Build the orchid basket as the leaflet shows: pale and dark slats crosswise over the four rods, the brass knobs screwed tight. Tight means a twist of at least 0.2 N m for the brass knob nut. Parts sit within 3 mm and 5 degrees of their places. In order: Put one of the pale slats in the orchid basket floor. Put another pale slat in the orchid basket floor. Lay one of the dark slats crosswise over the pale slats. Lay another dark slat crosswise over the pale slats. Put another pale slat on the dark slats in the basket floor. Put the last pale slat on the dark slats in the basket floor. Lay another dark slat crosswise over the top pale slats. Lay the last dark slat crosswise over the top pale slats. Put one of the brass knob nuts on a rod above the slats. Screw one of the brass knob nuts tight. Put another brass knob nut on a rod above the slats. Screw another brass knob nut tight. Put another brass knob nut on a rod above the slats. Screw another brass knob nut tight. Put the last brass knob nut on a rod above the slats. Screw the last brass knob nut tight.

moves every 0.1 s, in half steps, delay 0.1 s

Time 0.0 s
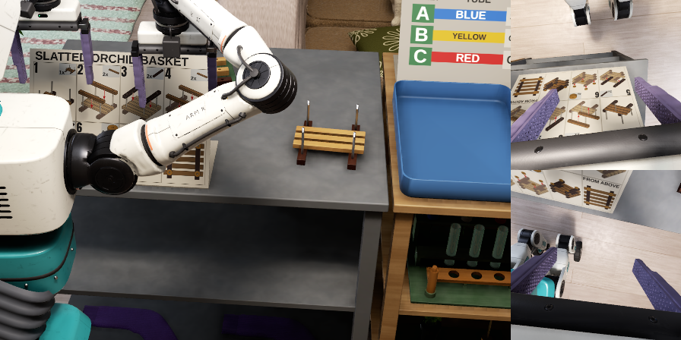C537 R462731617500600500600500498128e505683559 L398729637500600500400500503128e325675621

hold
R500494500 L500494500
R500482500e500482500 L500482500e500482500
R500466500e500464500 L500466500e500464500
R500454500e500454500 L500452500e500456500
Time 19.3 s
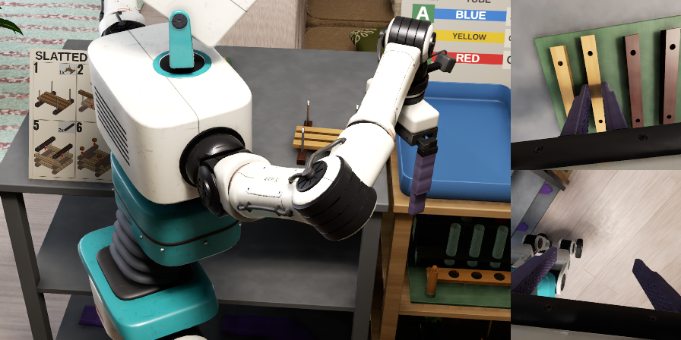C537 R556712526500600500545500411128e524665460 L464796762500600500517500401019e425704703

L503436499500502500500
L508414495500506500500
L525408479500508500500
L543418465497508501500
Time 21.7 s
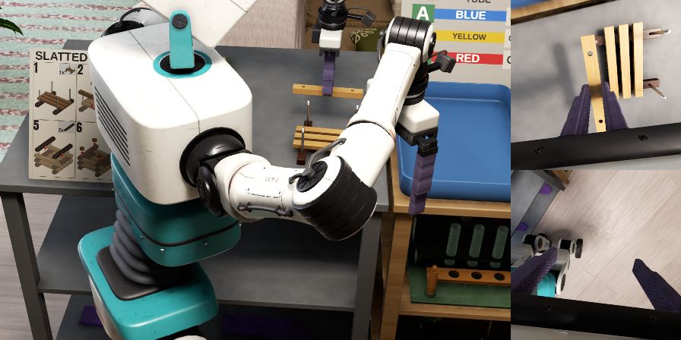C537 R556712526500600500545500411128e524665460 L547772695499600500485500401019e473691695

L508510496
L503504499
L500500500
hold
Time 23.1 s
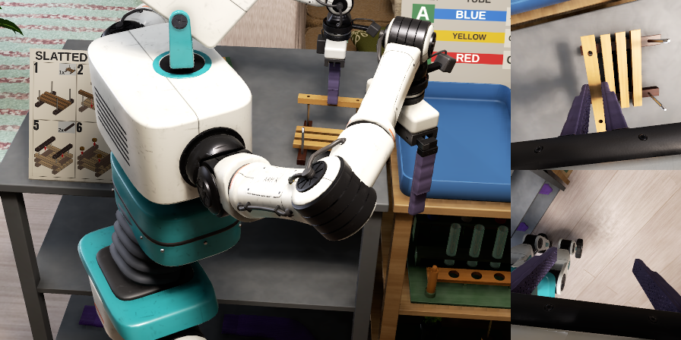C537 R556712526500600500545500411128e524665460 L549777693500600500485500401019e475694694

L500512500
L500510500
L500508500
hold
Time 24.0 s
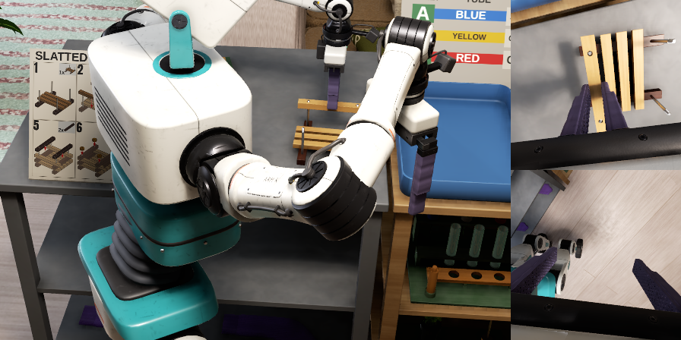C537 R556712526500600500545500411128e524665460 L549781693500600500485500401019e476695694

L500540500
L500542500
L500540500
L500530500
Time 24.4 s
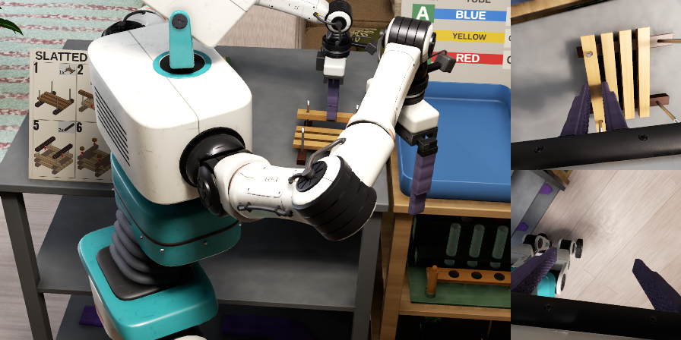C537 R556712526500600500545500411128e524665460 L549789693500600500485500401019e477699694

L500520500500500500511
hold
L500502500
hold
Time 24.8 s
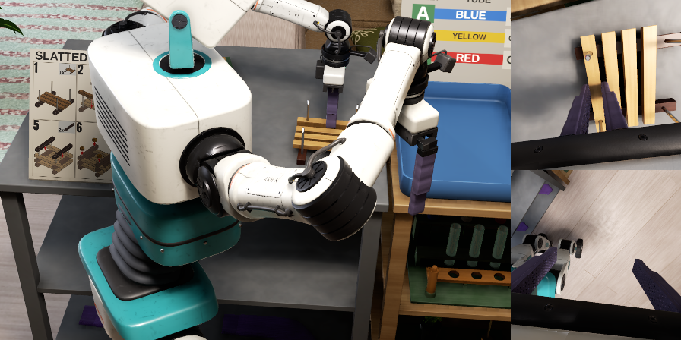C537 R556712526500600500545500411128e524665460 L549794693500600500485500401019e478702693

hold
hold
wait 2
L500482500e498482499
L500460500
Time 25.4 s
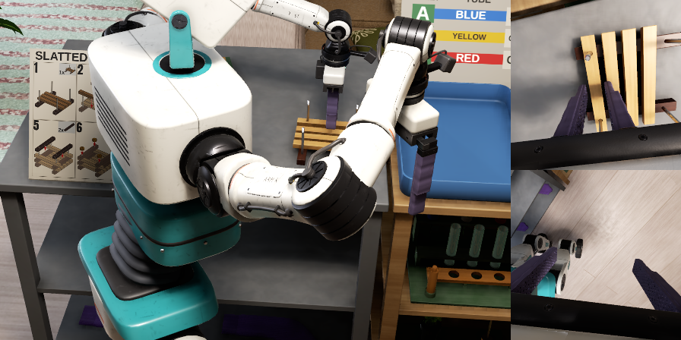C537 R556712526500600500545500411128e524665460 L549794693500600500485500401030e478702693

L499430502
L491412507
L466424530
L439452556
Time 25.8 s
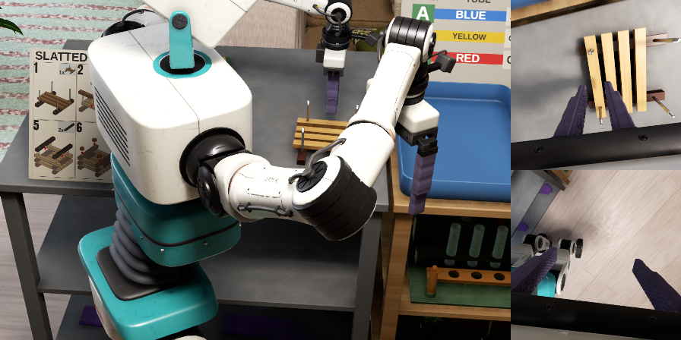C537 R556712526500600500545500411128e524665460 L548780694500600500485500401030e475694694

L423478572500498500500
L418492574500496500500
L416498574499494502500
L417500576499492502500
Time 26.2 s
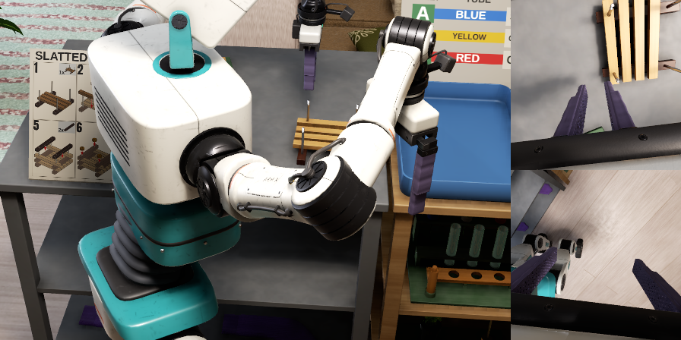C537 R556712526500600500545500411128e524665460 L533773708501600500486501401030e459692700

L417500576499490502500e432504511
L417500576500490500500e435504508
L418500574500492500500e438508505
L417502576499492502500
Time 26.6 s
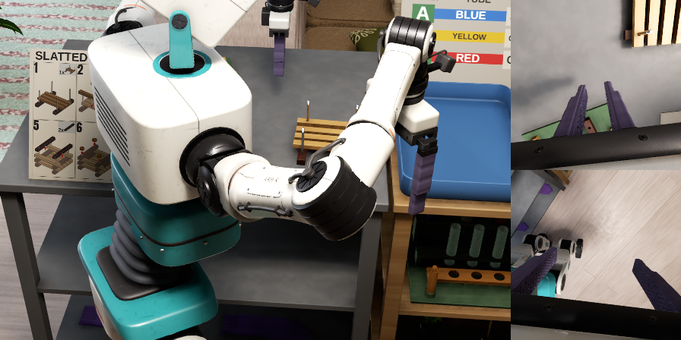C537 R556712526500600500545500411128e524665460 L515773724500600500493500400030e443694703

L417500576501492503500
L417500576502492501500
L417500576502490501500
L418500574500490500500
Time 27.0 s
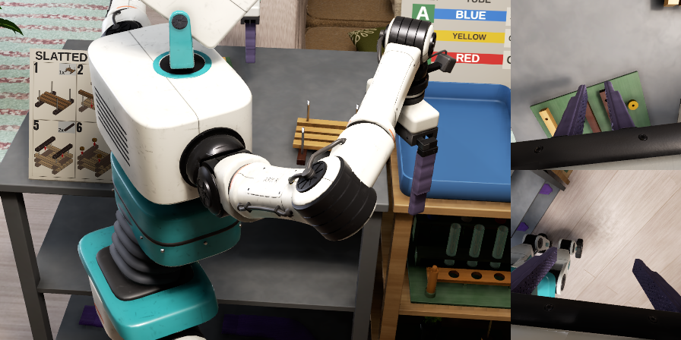C537 R556712526500600500545500411128e524665460 L496773741500600500499500400030e432697704

L418500574500492500500
L417500576502492501500
L417500576501492503500
L419504575501492503500
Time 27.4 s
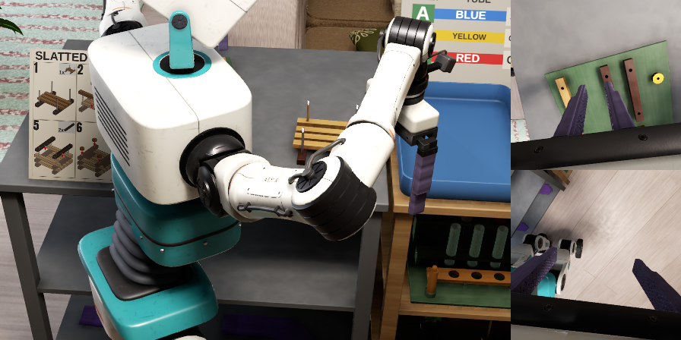C537 R556712526500600500545500411128e524665460 L478773757501600500506500400030e426699703

L426516569502492501500e526502505
L436530560502490501500
L461550537502492501500
L489564513502494501500
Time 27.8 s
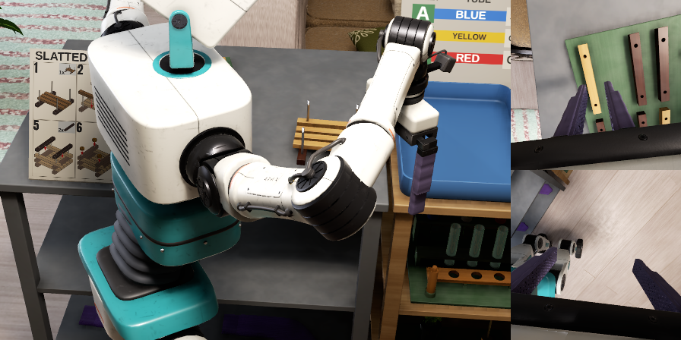C537 R556712526500600500545500411128e524665460 L462776772500600499512499401030e432700704

L501554504
L502534501502498501500
L500514500
L500504500
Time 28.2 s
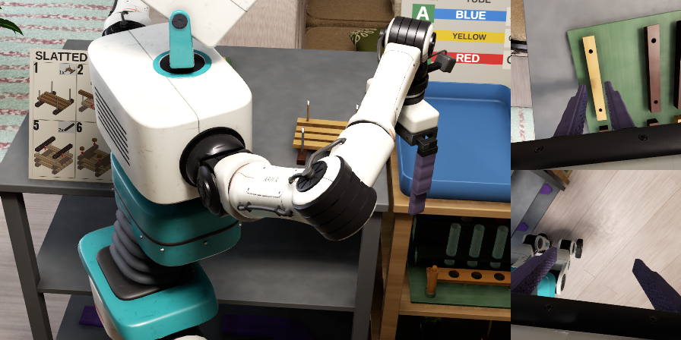C537 R556712526500600500545500411128e524665460 L460787774500600500515500401030e435705704

hold
hold
L500510500
L500520500
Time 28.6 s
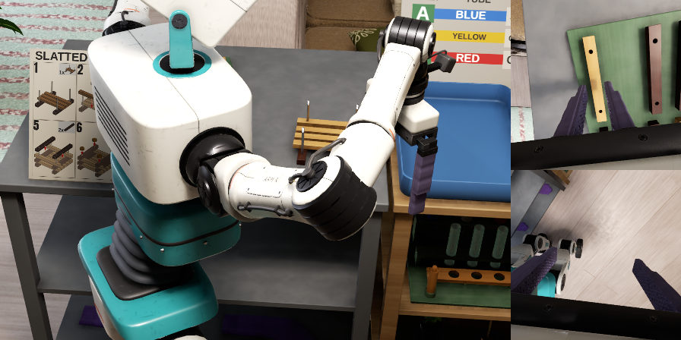C537 R556712526500600500545500411128e524665460 L460788774500600500515500401030e435706704

L500530500
L500536500
L500530500
L500518500
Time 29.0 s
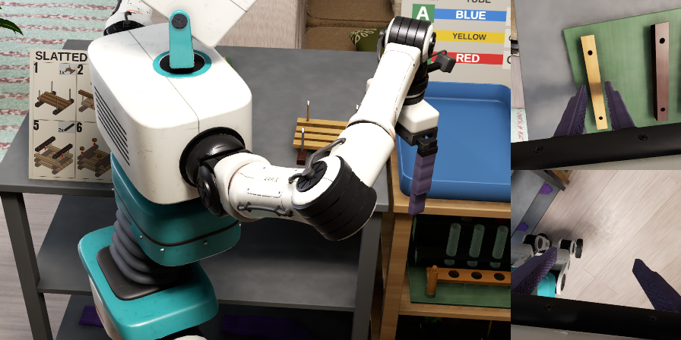C537 R556712526500600500545500411128e524665460 L460795773500600500515500401030e437709704

L500508500
hold
hold
L500500500500500500470
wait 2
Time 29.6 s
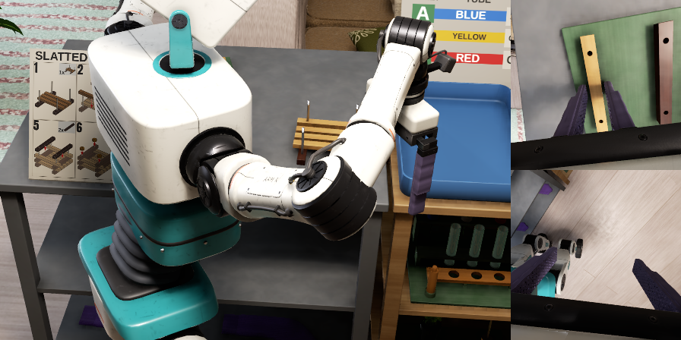C537 R556712526500600500545500411128e524665460 L460796774500600500515500401030e438710704

hold
hold
hold
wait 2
L500482500
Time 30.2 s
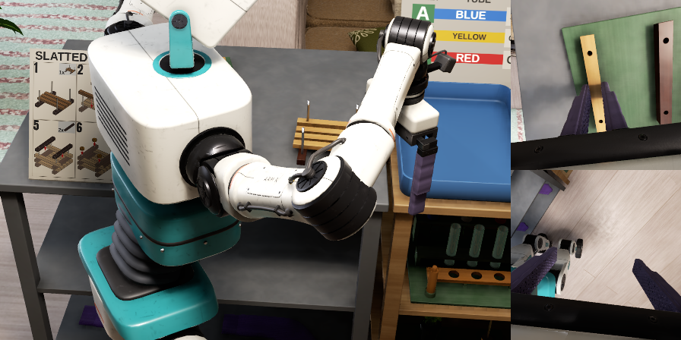C537 R556712526500600500545500411128e524665460 L460796774500600500515500401019e438710704

L500462500
L503432497500502500500
L508410490498504499500
L521406471498506499500
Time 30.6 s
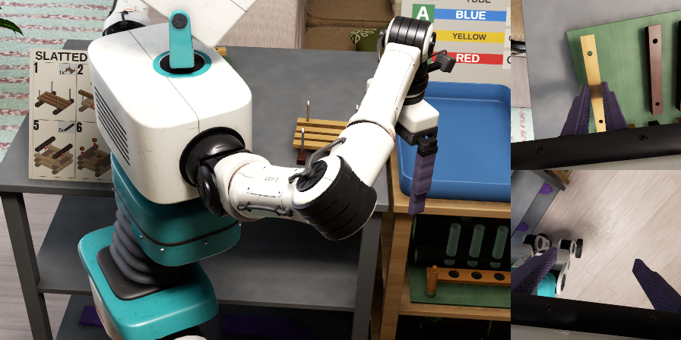C537 R556712526500600500545500411128e524665460 L461786773500600500514500401019e435706704

L536420449500506500500
L551448431499506502500
L562474418497506501500
L566492411498508499500
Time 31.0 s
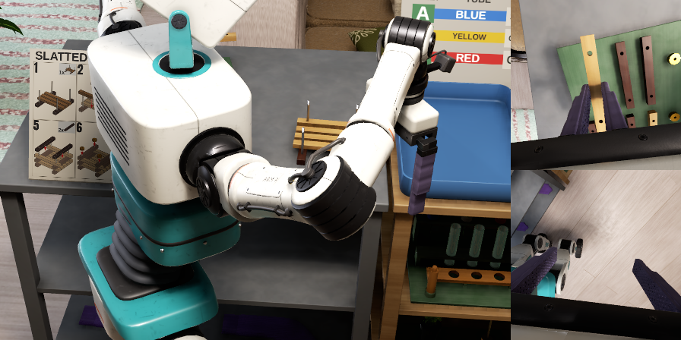C537 R556712526500600500545500411128e524665460 L469771761500600501510501400019e423699703

L566500411498508499500
L566502411498506499500e503490499
L569502410496506499500
L569500410496506499500
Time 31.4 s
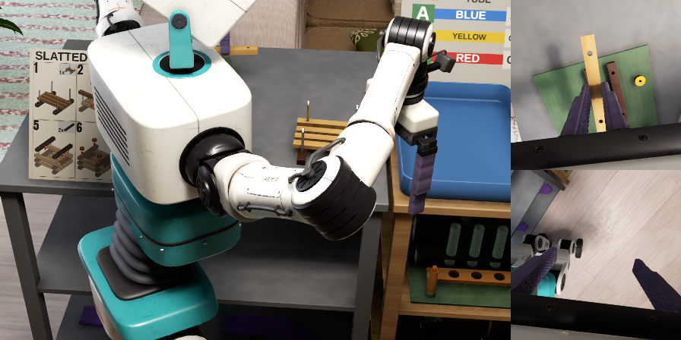C537 R556712526500600500545500411128e524665460 L484770742500600501505501400019e420699702

L567502410498508499500
L566500411498508499500
L568500412498506499500
L568500412498506499500
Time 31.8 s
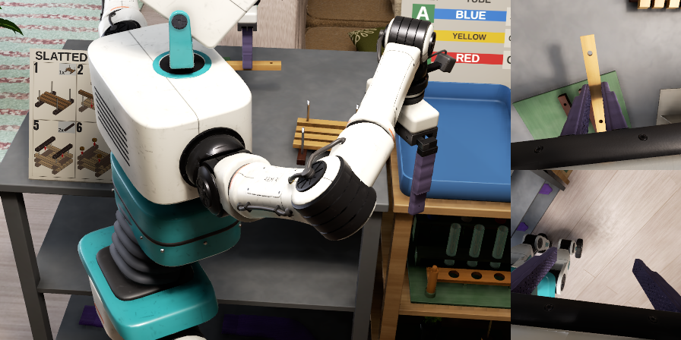C537 R556712526500600500545500411128e524665460 L499770723500600500499500400019e425697703

L566500411498506499500
L566500411498506499500e559480500
L566500411500508500500e567476497
L568498414500508500500e570480494
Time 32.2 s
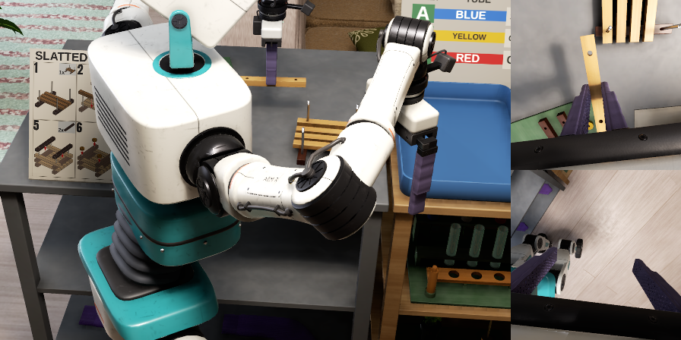C537 R556712526500600500545500411128e524665460 L513771704499600500495500400019e437693704

L566500413498506499500e572484490
L566500413499506497500e576484485
L568500412499508497500
L566500411498508499500
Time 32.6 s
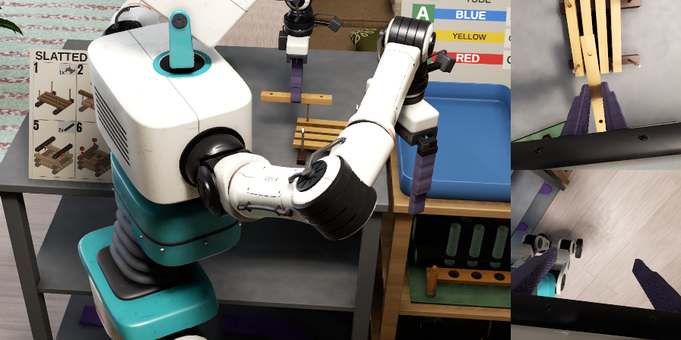C537 R556712526500600500545500411128e524665460 L530771682500600500488500401019e458689700

L565502415500506500500
L556506427501504498500
L545510442499504497500
L528514463
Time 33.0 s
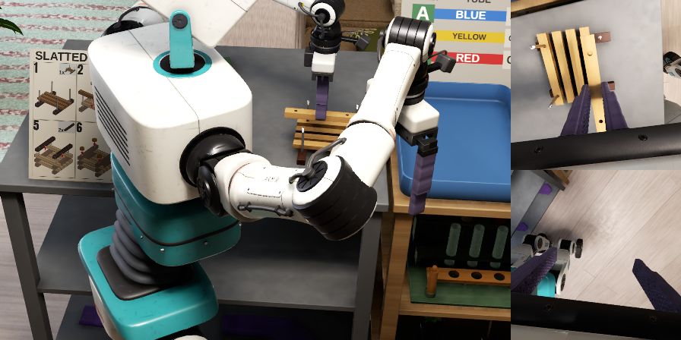C537 R556713526500600500545500411128e524665460 L541772667500600500485500401019e471688695

L515514482500502500500
L507510494
hold
L500500500
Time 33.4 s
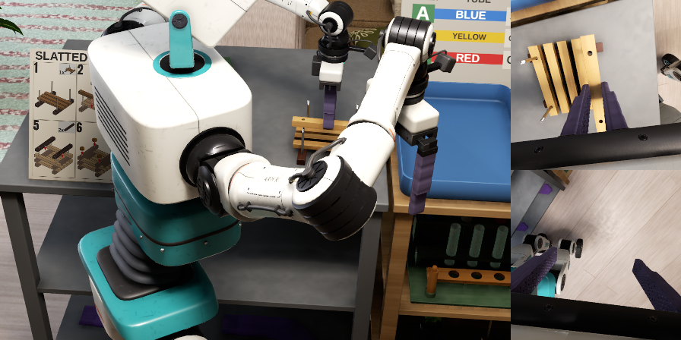C537 R556712526500600500545500411128e524665460 L544774664500600500484500401019e477689692

hold
L500500500
L500504500
L500508500
L500512500
L500512500e503496497
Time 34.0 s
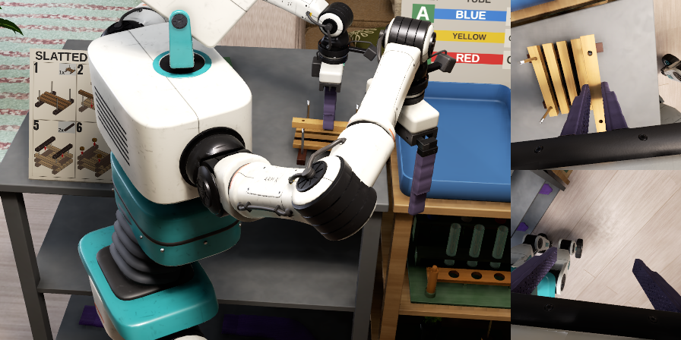C537 R556712526500600500545500411128e524665460 L544775664500600500484500401019e477690692

L500510500e501496498
L502508501
L500512500
L500512500
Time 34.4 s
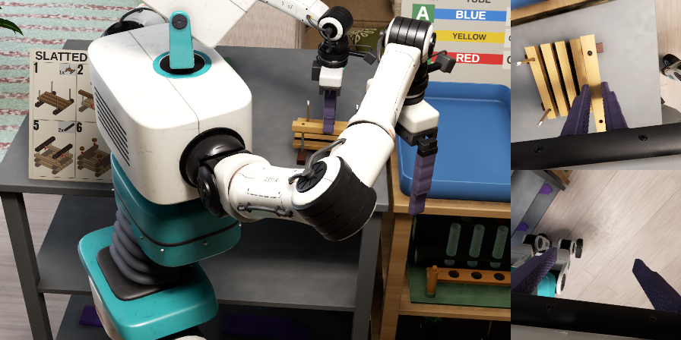C537 R556712526500600500545500411128e524665460 L544777664500600500484500401019e478690692

L500510500
L500510500
hold
hold
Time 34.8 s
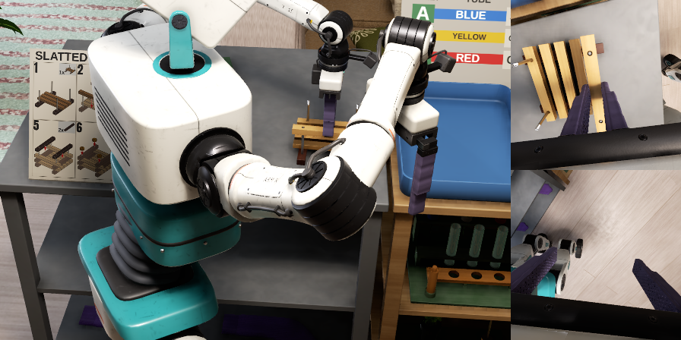C537 R556712526500600500545500411128e524665460 L544780664500600500484500401019e478691692

hold
L500516500
L500534500
L500548500
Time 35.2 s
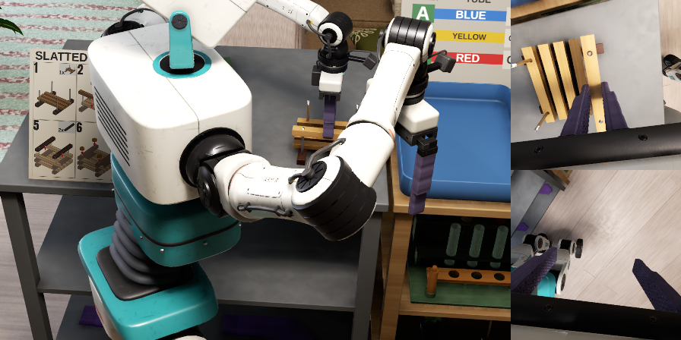C537 R556712526500600500545500411128e524665460 L544781664500600500484500401019e478692692

L500552500
L500546500
L500530500501500498511
L500514500
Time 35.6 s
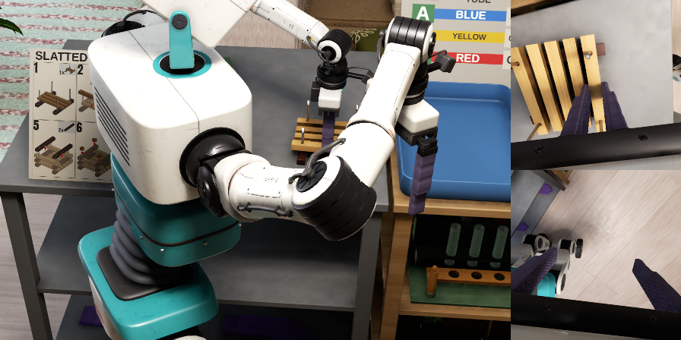C537 R556712526500600500545500411128e524665460 L544792664499600500484500401019e480697691

hold
hold
hold
hold
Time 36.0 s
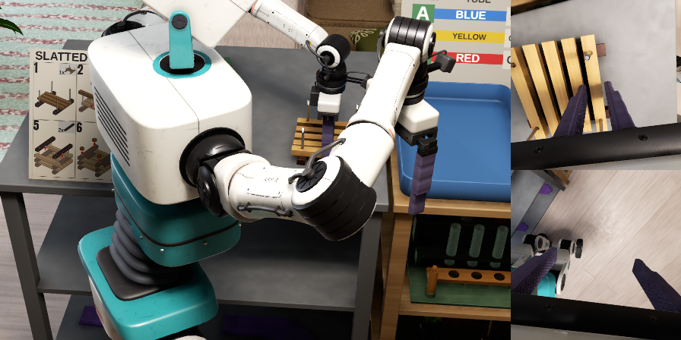C537 R556712526500600500545500411128e524665460 L544794664500600500484500401030e480698692

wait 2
L500484500
L500464500
L500434500
L496414505
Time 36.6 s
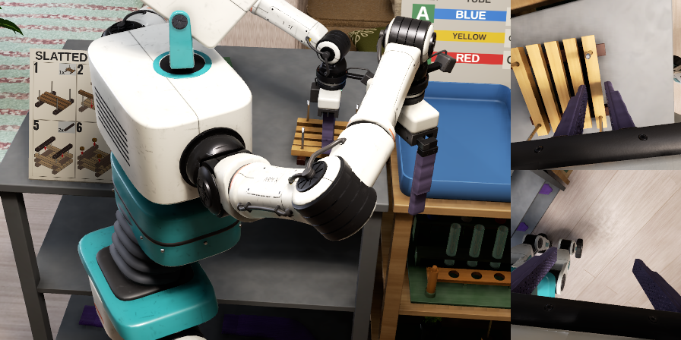C537 R556712526500600500545500411128e524665460 L544788664500600500484500401030e479694692

L470424530
L446448555e431474530
L431474573499498502500e417486534
L425490577499496502500e412498532
